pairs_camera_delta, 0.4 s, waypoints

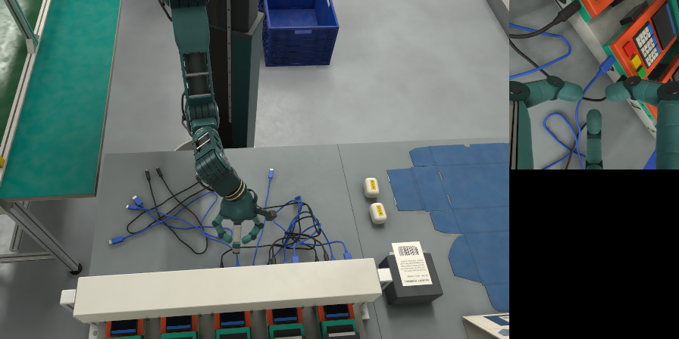R -46 196 1056, -6 91 40, -87 16 -48, 29, tips 0 -23 137, 20 11 137, -20 12 137. Base. Camera 1086, 4 -52 -85

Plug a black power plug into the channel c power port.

position x=-6 y=-59 z=+24 rotation rx=+0.5 ry=+1.7 rz=+4.4 grip=+34 thumb thumb_x=+0 thumb_y=-15 thumb_z=+9 index index_x=+15 index_y=+9 index_z=+10 middle middle_x=-15 middle_y=+9 middle_z=+10
